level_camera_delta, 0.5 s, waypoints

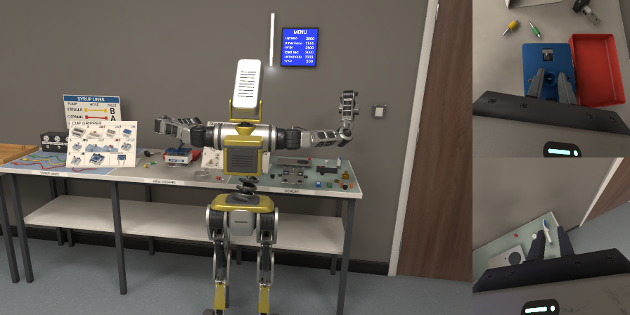R 679 407 2167, 30 72 63, 90 0 -43, 24. L -356 612 2242, -57 78 26, 42 1 91, 27. Base. Camera 1591, 0 29 96, 100 -1 0

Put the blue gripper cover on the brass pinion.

R500500500 L501506499500500500473
